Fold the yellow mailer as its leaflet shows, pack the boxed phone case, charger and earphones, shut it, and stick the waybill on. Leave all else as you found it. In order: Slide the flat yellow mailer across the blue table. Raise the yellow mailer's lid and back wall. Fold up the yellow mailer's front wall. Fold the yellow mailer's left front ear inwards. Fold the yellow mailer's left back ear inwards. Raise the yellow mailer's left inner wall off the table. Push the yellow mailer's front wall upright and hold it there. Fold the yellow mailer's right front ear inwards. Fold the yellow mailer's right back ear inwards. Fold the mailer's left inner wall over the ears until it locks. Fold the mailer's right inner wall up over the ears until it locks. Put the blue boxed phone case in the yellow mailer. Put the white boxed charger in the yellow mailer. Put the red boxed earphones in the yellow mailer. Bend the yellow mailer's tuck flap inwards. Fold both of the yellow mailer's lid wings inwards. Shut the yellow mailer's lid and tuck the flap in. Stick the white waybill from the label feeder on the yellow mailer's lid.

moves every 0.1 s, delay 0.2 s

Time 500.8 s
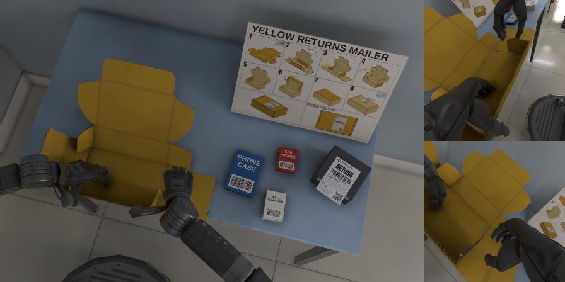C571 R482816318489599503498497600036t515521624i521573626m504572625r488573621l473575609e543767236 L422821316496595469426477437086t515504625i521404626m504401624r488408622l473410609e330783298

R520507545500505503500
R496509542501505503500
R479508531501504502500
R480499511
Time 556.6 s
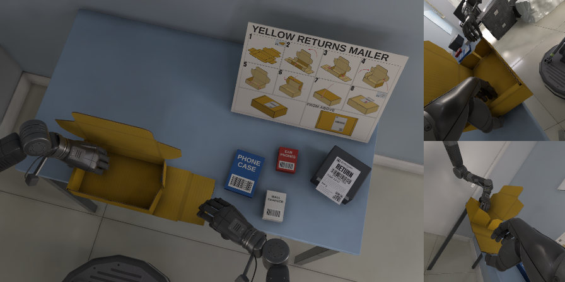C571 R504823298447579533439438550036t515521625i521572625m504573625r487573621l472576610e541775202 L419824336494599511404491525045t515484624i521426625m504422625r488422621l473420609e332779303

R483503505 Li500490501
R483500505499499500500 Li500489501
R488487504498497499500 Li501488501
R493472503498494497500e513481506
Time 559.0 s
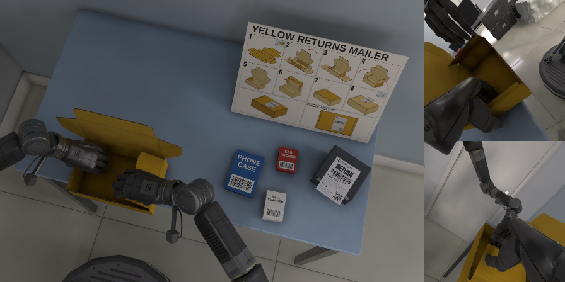C571 R454798310458590510413457523037t515521625i521572625m504573625r487573621l472576610e536778239 L418823336494599511404492525046t515484624i521423626m504422625r488422621l473420609e332779303

R527495495501500504500t500495500
R533497494500500504500
R533498493500500504500 Li501482499
R533504493501499504500e509492479
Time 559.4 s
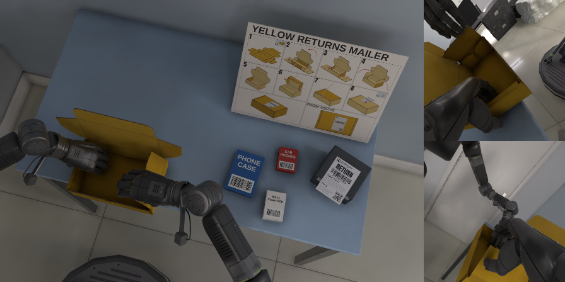C571 R459794308455588511414453522053t515512624i521580625m504581625r487581621l472582610e538776234 L418823336494599511404492525047t515484624i521423626m504422625r488422621l473420609e332779303

R534510493501499503500
R535512493500500503500t500502500
R533508494501501503500 Li500483500
R527489497503504501500t500502500
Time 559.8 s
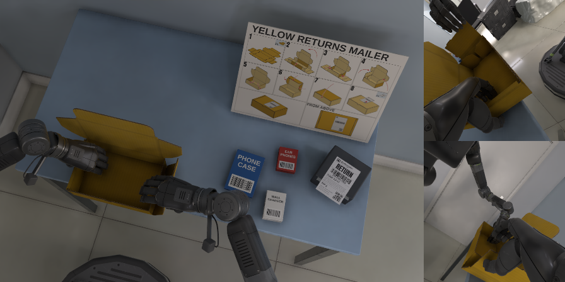C571 R474796305450586512417448521055t515511624i521580625m504581625r487581621l472582610e542773225 L418824336494599511404491525047t515484624i521422625m504422625r488422621l473420609e332779303

R522472501506508498500
R528478508507511496500
R535495511506511497500
R526502509504506498500
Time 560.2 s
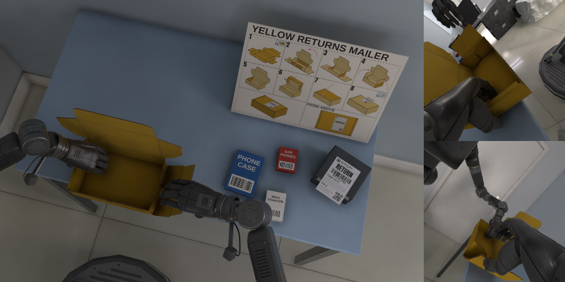C571 R486792303450584519419446523053t515512624i521580625m504581625r487581621l472582610e545768217 L418824336494599511404491525047t515484624i521422625m504422625r488422621l473420609e332779303

R510502504
R501501502500500500500
hold
R501501501500501500500 Li501483501
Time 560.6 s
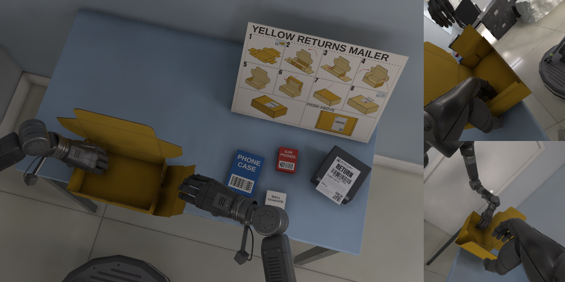C571 R496791307455584529420447528053t515513624i521580625m504581625r487581621l472582610e546765213 L418824336494599511404491525047t515484624i521422625m504422625r488422621l473420609e332779303

R507505503503503501500
R514509506505506502500e500499490
R519512507507508502500
R518514507507507503500
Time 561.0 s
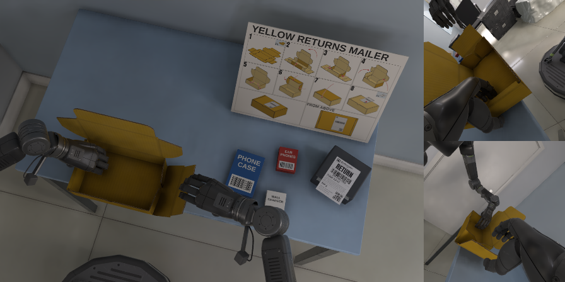C571 R497791307455584532420446528053t515513624i521580625m504581625r487581621l472582610e546766212 L418823336494599511404492525047t515484624i521422626m504422625r488422621l473420609e332779303

R510524505506504506500
R501534504505501508500
R495539503504500509500
R493536503504500509500e483530504 Li501483499
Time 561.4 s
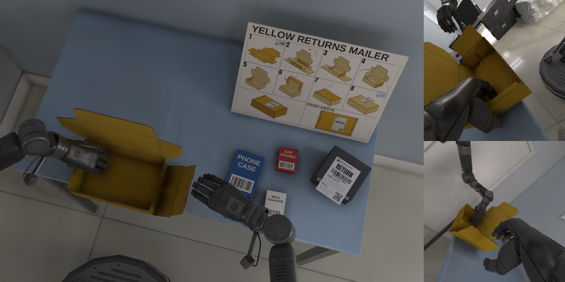C571 R504798310454577544426439530053t515513624i521580625m504581625r487581621l472582610e544769209 L418823336494599511404492525047t515484624i521422626m504422625r488422621l473420609e332779303

R494523502e489518503
Re496506501
R500500501500500500500
Li500484500
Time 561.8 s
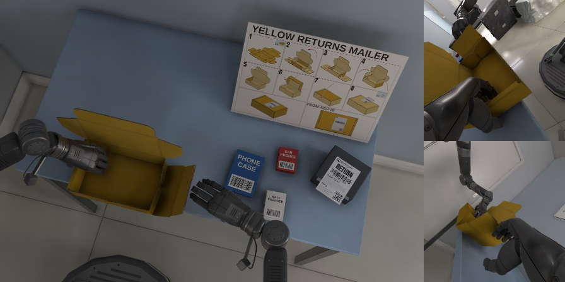C571 R501812311445569548434429526053t515513624i521580625m504581625r487581621l472582610e538782210 L418823336494599511404492525047t515484624i521422625m504422625r488422621l473420609e332779303

hold
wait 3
R501499502
hold
R500500501 Li501485500
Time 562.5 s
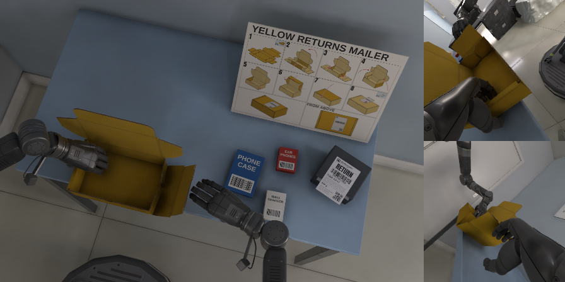C571 R501812310445569548434429526053t515513624i521580625m504581625r487581621l472582610e537782210 L418823336494599511404491525047t515484624i521422625m504422625r488422621l473420609e332779303

hold
hold
R486495505501499501500
R471490509502498503500
R464488511503498503500e494509509
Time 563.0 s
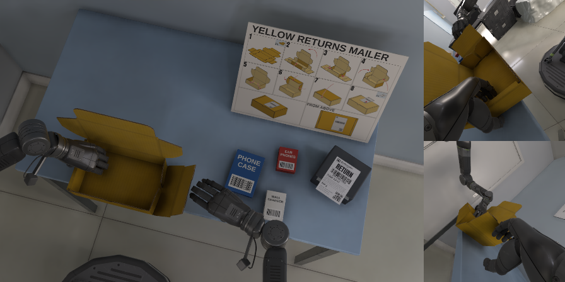C571 R501812311445569548434429526053t515513624i521580625m504581625r487581621l472582610e537782210 L418823336494599511404491525047t515484624i521422625m504422625r488422621l473420609e332779303

R463491510503498503500e494509510
R463495510503498503500 Li501485501
R464499510502497503500
R469502509500497498500
